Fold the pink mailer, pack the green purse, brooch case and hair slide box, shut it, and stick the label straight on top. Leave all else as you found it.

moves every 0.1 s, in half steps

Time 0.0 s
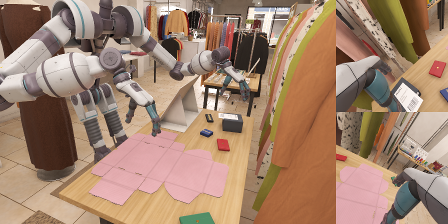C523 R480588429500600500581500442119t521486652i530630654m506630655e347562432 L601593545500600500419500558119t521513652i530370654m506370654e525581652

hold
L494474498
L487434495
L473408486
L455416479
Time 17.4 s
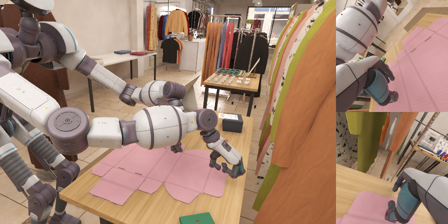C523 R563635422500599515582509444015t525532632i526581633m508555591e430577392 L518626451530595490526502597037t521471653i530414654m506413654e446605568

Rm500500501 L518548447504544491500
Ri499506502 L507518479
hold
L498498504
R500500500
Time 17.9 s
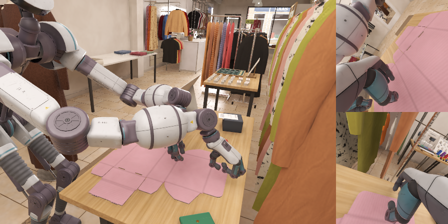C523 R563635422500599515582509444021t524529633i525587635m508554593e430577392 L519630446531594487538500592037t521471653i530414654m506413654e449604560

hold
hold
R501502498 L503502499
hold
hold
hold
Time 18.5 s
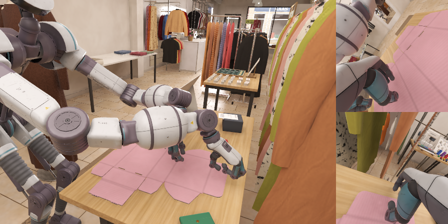C523 R563635421500599515582509444021t524529633i525587635m508554593e430577392 L520631446531594487538500592037t521471653i530414654m506413654e449604560

R500528500e498504504 L500514500
R498554499e498514510 L500528500
R497566501e495522513 L501540498
R499550502 L503538497
R498526499 L501538498
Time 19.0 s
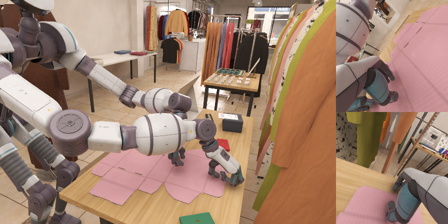C523 R563645421500599515582508444020t524529633i525586634m508554593e430580394 L520637446531594487538500592037t521471653i530414654m506413654e448606560

R497518501 L500534500
Ri499501502 L503526499
Rt500499501i499501502
R498518499 Li501498501
Ri499501502
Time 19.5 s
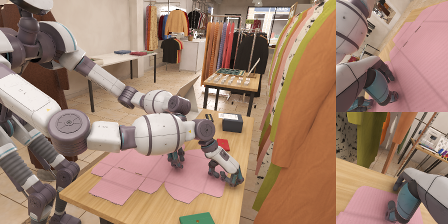C523 R563645421501599515582507444020t524530633i525587634m508554593e430581394 L519640445531594486538501592037t521471653i529415654m506413654e446607559

Ri499501503 Li501497502
R495516502 L504522502
R484512506t500498502 L504524502i502496502
R477510508t500499500 L504528502
R477510508 Li502495501
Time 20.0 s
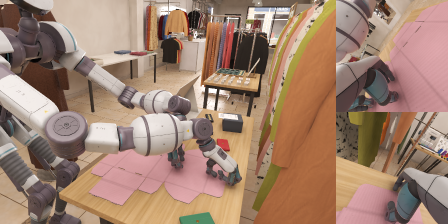C523 R561644422501599515582507444022t524529634i525588635m508554593e428582392 L519639445531594485538502592037t521471653i529415654m506413654e446607559

R485510504t500500499
Ri500496500
R496514500494500508500i500493499 Li502494502
R497514503482498516500i500492499
R498512506473498523500t500501500i500490498
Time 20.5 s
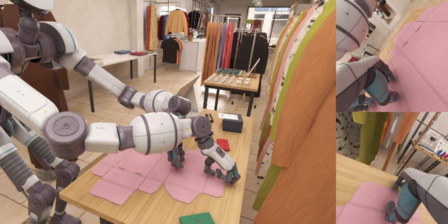C523 R559644423500599512583507444025t524528633i525594637m508554593e429581393 L520640445531594485538502592037t521471653i530415654m506413654e446607560

R499510506469498526500i501489498
R499510506469498526500i501488497 Li502493502
R499510506470496524500i501487497
R496510505475488518500i501486497
R495508502485478511500i501486497 Li502492502
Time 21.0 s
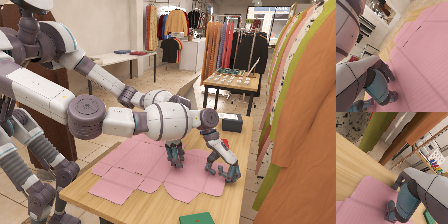C523 R559643423482597486583508445024t524529633i524593636m508554593e438573409 L520639445531594485538502592037t521471653i530415654m506413654e446607560

R493508497493468506500i502485496e489500465 L503528499505498498500
R492508494498462504500i502485495
R491508496501460503500i502485495 Li501491502
R493508497501460503500i502484495
R492508499502460501500i502484495
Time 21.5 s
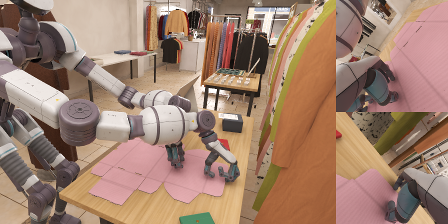C523 R559643421485596476595508471022t524530633i524591636m508554593e435574398 L519639445531594485538503592037t521471653i531415654m506413654e446607560

R492508499502460501500 Li501490502
R492506499502462501500i502484494 Li500490502
R492506499503468503500
R493502501508484506500 Li500490502
R494498504516506509500i503483493
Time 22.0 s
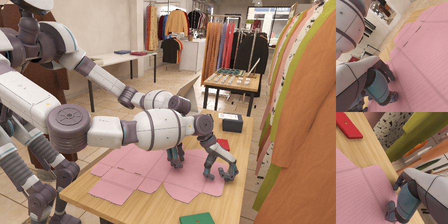C523 R558643420492596473600508500022t524530633i525590636m508554593e431575391 L519639446530594485538503592037t521471653i530414654m506413654e446607560

R496494505521522511500e509490510 Li500489502
R498494506523528512500
R496488505522528514500i503482492
R493482506523524518500 Li499490502
R488472508518518523500i503482492
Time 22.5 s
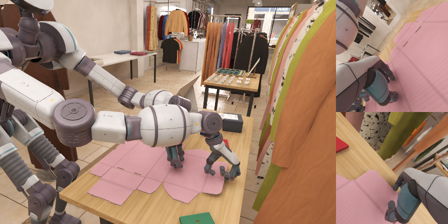C523 R558639421478597496596521482021t524530633i525588635m508554593e434572396 L519639446530594485539503592037t521471653i530414654m506413654e446607560

R479466513513510525500 L507528499i499489502
R473462517511510524500 Li500491502
R466466518511514524500i501492497 Li501493502
R461478520510520517500i500497500
R458488521508524508500i499501502 Li501494501
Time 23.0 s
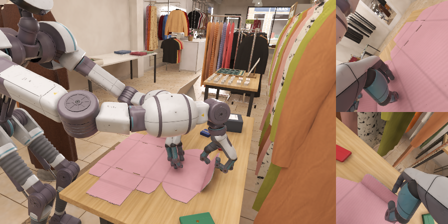C523 R550630425461592510588540473015t524530633i527575630m508554593e437567398 L519639446530594484538503592039t521471653i529410656m506413654e446607560

R462498517504520500500i499503503e474520450 Li501495501
R479502508i499505503 Li501496501
Ri498505503 Li501496501
R504504502501500503500i499505502 Li501496501
R504506500i499504502 Li501497500
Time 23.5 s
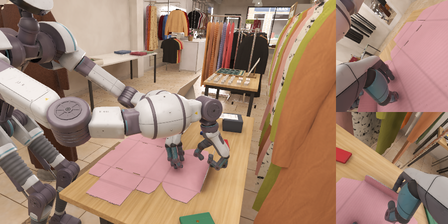C523 R545629427463592515585540466019t524530633i526584634m508554593e433570391 L519639445530594484538503592039t521471653i530411655m506413654e446607560

Ri499503501
Ri499502501
Li501498501
R503504499500500500500 Li501499501
R500506500499500497500t500503500i500499499
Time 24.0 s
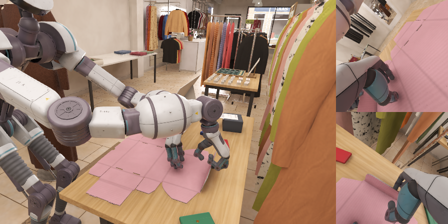C523 R545629427463592515585540466021t524530633i525588636m508554593e433569391 L519639445531594484538503592039t521471653i530411655m506413654e446607560

R493508501497500492500t500505500 Li501500501
R490508504495500487500
R488508503495500487500i500499500 Li501500501
R492510503495500487500 Li501500501
R498512499495500487500 Li501500501
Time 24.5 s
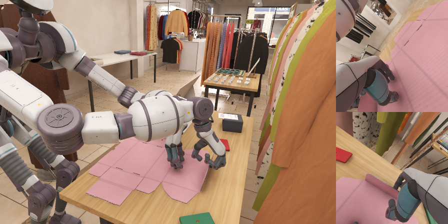C523 R543629428472595511588530464017t524534633i525589635m508554593e429573385 L519639445531594484538503592039t521471653i530412655m506413654e446607560

R504512500495498487500i500499500 Li500501501
R508512497496498490500
R510512498496500490500t500501500
R510510496498500490500i500499500
R510510496497500492500t500501500 Li501501500
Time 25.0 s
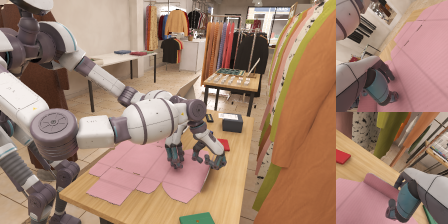C523 R544631428482598508591519464016t524535633i525589635m508554593e426576382 L519639445530594484538503592038t521471653i530412655m506413654e446608560

R513508495498500495500t500501500
R512508497498500495500
R512506497498500495500 Li501502500
R510506496
R510506496499500497500t500496500
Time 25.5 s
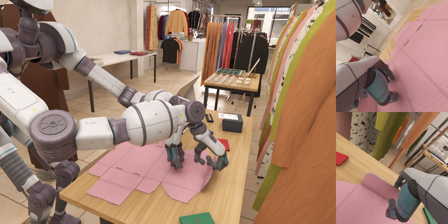C523 R546632427486599506592515463016t524536633i525590636m508554593e425576382 L519639445531594484538503592038t521471653i530412655m506413654e446608560

R510506498t500500499i501495498m500500499
Rt501505498i502490497m500499496 Li501503501
Rt501512496i502486495
Rm500500496
Rt501509497i502490496m500500496
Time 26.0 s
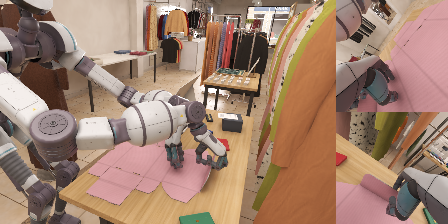C523 R547632426487599505592514463002t525544630i526579633m508554589e425576382 L519639445531594484538503592038t521471653i530413655m506413654e446608560

Rt500505499i501493498m500500496
Rt500504499i501494498m500500496
Rt500504499i501493498m500500496 Li500503500
Rt500505499i501492498m500500496
Rt500506499i501492498m500500496
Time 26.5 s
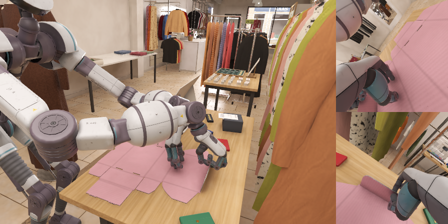C523 R547632426487599505592514463000t526551628i527572631m508554582e425576382 L519639445530594484538503592038t521471653i530413655m506413654e446608560

Rt500506499i501492498m500501497 Li500503499
Ri501491498
R503506499t501507498i502490497m500502499
Ri502490496
Rt501509496i502490495
Ri502489495 L504522506
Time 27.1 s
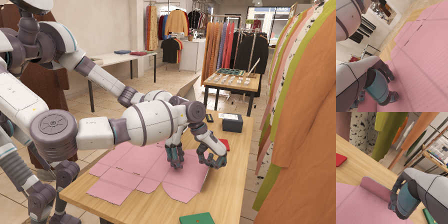C523 R547631426488599505592513463000t526552630i528571634m508556579e426576382 L519640445531594484538503592038t521471653i529413654m506413654e446608559

L493504510
L476484516i501504500
L443470526
L414462533503500499500i501500500
L394470535503500503500i500498500
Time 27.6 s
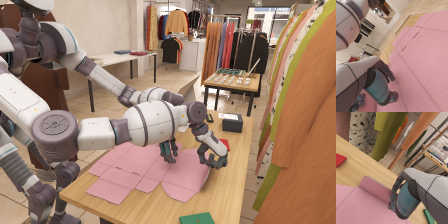C523 R548632426487599506592514463000t526552630i528571634m508556579e426576382 L509635450532594487537500593036t521471653i530416654m506413654e443609568

L389476535504500506500i500497500
L388490533503500508500
L386502534503500508500
L386514534501500507500
L395522531501500507500
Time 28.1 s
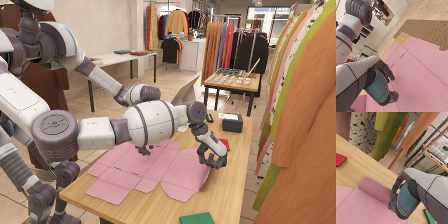C523 R548632426487599506592514463000t526552630i528571634m508556579e426576382 L481633458528595489537500593038t521471653i530413654m506413654e433613583

L430532520
L468538508
L493542501
R500494500 L500538500
R496454500501500503500e505476489 L500524500
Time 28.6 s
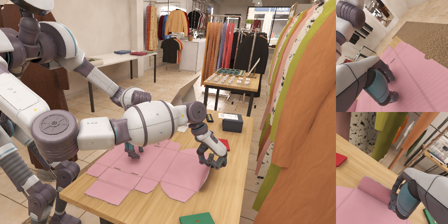C523 R548632426487599505592514463000t526552630i528571634m508556579e426576382 L471640461526596488537501593037t521471653i530415653m506413654e426616588

R490412502e506460481 Li500498501
R482388506501498498500e500456470 L502522501i500498502
R469392511498498495500e492464464 Lt501500500
R456394516496500490500t501510496i501488494e484468456 Li501497502
R446400520493500486500 L504522502504500500500i501496502
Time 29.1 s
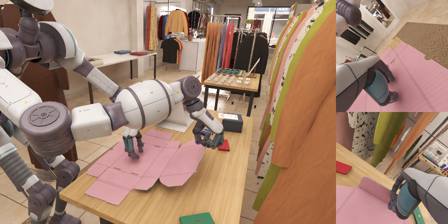C523 R541607429490599504592511463000t526552631i528570634m508556579e425567374 L471640461525596488537502593037t521471653i529416654m506413654e426616588

R437404525493500482500 Li501495502
R430412527493500482500t502512494 Li502494502
R421418532493500480500e473486460 Lt501499500
R413426535492498479500e474484463
R406436538492498479500i503487493e476486466 Li502493501
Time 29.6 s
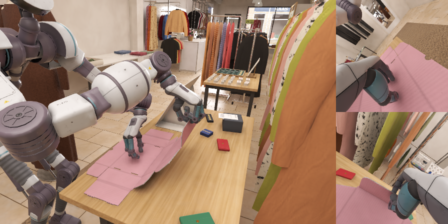C523 R525588435506600498592494462000t525552632i527570635m508556579e418564364 L471640461525596487537503593036t521471653i530416654m506413654e426616588

R402446541492500479500e481492474
R398458541492500479500e484498482 Li502492501
R394468544491500481500e488500488
R393476548491500481500e495502496 Lt500501500
R409484540494500484500e498504499 Lt499501500i501492502
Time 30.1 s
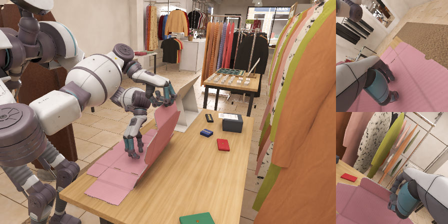C523 R497576446528596489588470464000t526552632i530570635m508556579e413563359 L471640461525596488537502593036t522470653i530415654m506413654e426616588

R482500512498498499500e502502501
R559512479504500515500e506494502
R603520462508500523500e510492507 Li502491502
R607526459509500524500e511494509
R603534462508498521500e513498514 Li502490503
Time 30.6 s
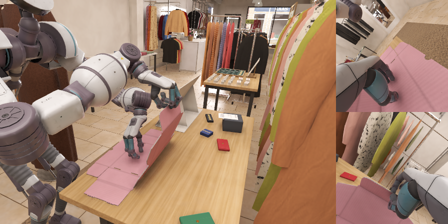C523 R507578442519598492591479463000t526552632i530570635m508556579e415563360 L471640461525596488537502593037t521471653i530415654m506413654e426616588

R598542464509498519500e516502518
R596552465509498519500e518506523
R594560464507500518500e522508529
R588566466507500518500e524510534 Li502489502
R578566470508500517500e524510534
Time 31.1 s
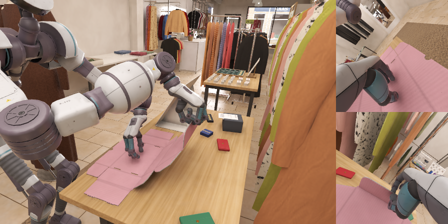C523 R529591433501600499593499462000t526552632i530570635m508556579e420564367 L471639461525596488537502593037t521471653i530415655m506413654e426616588

R549542482505498509500e512506518
R523518492 Li502488501
hold
hold
L500520500
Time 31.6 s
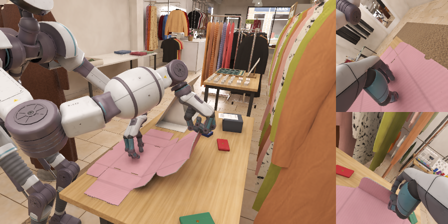C523 R534596431497600501593504463000t526552632i530570636m508556579e422564369 L471640461525596488537502593037t521471653i530414654m506413654e426616588

L501498498
R507500499 L506474496i502488502
R526500489500500500500 L525466487
R548500479 L545468480i499506499
R561500474 L558480477i498510499
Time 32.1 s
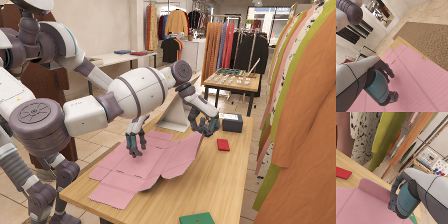C523 R539596429496600502593504462000t526552632i530570636m508556579e424564372 L475634459525596489537500593043t521471653i532403656m506413654e431614584

R565504475 L564486473i498510499
R565504475t503512493i500488492e523482527 L566488474
R563504475 L560488476
R561500474 L539492486
R563500475
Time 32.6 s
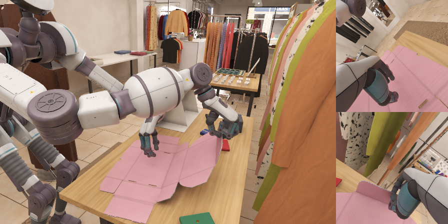C523 R556596423496600502593504463000t524552632i527570635m508556579e430559380 L490631453525596490537500593038t521471653i530413655m506413654e439610575

R563502475 L500500500
R560502478
R539502486
R516500494
hold
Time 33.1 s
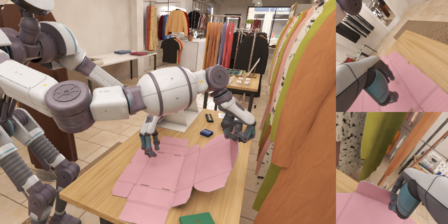C523 R567596419496600502593504463000t524552632i527570635m508556579e436556388 L490631453525596490537500593038t521471653i530413655m506413654e439610575

hold
hold
hold
hold
R501500503
L499500502
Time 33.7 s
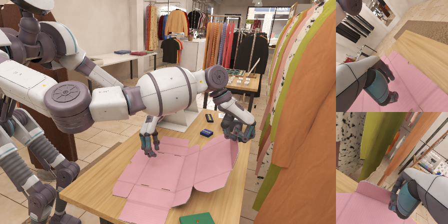C523 R567596418497600502593503463000t524552632i527570635m508556579e436556388 L490631453525596490537500593038t521471653i530413655m506413654e439610575

R499500502
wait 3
Rt502506497i501494497
Rt499500500i500499500
Rt500499500i500501500
hold
Rt501499500i500501500
Rt501498500i500501500
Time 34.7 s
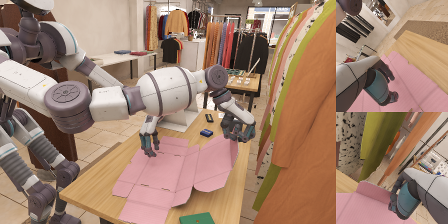C523 R567596419497600502593503463000t524550632i527572636m508556579e436556388 L490631453525596490537500593038t521471653i530413655m506413654e439610575

Rt500494500i499505499m500500501
Rt500489500i499509499m500499506
Rt500486502i499511499m500498509
Rt500486502i499510500m500498509
Rt500488501i499510500m500500507
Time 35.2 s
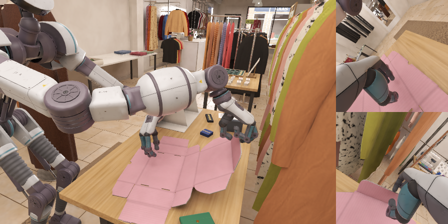C523 R567596419497600502593503463012t524536634i526583635m508554587e436556388 L490631453525596490537500593038t521471653i530413655m506413654e439610575

Rt500489500i499510501m500500505
Rt499488505i497511507
Rt497488511i497511513m500500502
Rt496489515i497511516
Rt499492513i499508512
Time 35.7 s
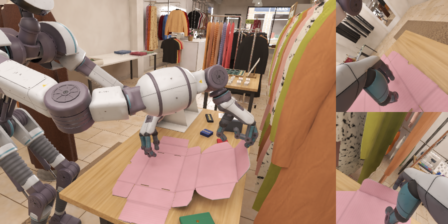C523 R567596419497600502593503463039t522518644i522601648m508554593e436556388 L490631453525596490537500593038t521471653i530413655m506413654e439610575

Rt502491509i500509507
Rt502494504i500505502
hold
Rt500497501
Rt499497500
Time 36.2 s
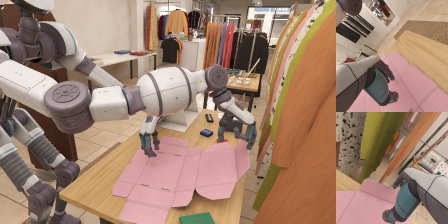C523 R567596419497600502593503463053t523508653i521609654m508554593e436556388 L490631453525596490537500593038t521471653i530413655m506413654e439610575

hold
Rt499499500
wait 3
R500488500
R502468501
R485456494499500497500e493480475
R458460482498500495500
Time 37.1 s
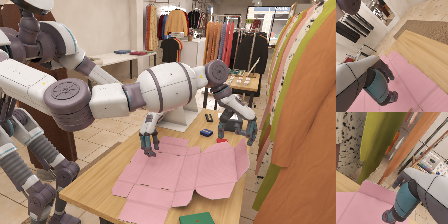C523 R566591419497600501593503463055t522507653i521609654m508554593e436554387 L490631454525596490537500593038t521471653i530413655m506413654e439610575

R425474466498500495500
R403484457499500493500
R394490453497500492500e417524393
R390492453497500492500e411518397
R389490455497500492500e410514405
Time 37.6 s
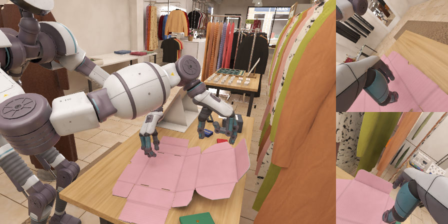C523 R544587408505600498593494463055t522507653i521609654m508554593e418559362 L490631453525596490537500593038t521471653i530413655m506413654e439611575

R389490455497500492500e407512412
R389492455497500492500e405508418
R390490453497500492500e402502423
R412496462
R454496480498500499500
